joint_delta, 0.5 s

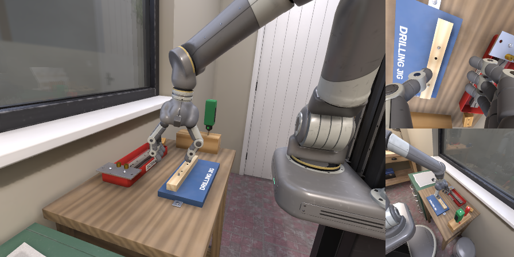R joints -90 33 -91 128 25 63 -57, 466 89 939, 12 -2 -99, 96 27 11, 67, tips 0 -46 176, 30 44 178, 0 44 178, -30 44 178. Torso joints 675. Camera 242 616 1200, 29 -91 -29, -95 -32 5

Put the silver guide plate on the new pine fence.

R573447625432476413324501t500499500i500501500m500501500r500501500
